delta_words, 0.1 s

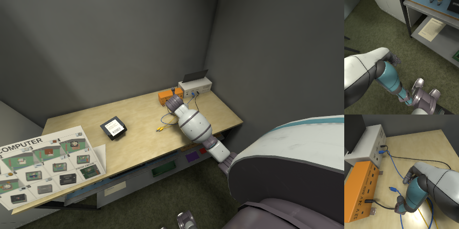R 36 650 618, -39 77 50, 92 35 16, 30, tips 24 23 135, 24 93 138, 8 54 93. L -234 845 -151, 47 88 7, 88 -47 6, 119, tips 21 14 152, 30 -130 154, 6 -130 154. Base. Head -31 49. Camera 1496, 0 76 66, 100 0 0

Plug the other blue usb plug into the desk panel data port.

R close 11t500509499i501491497m500500500 Lt500500500i500500500m500500500
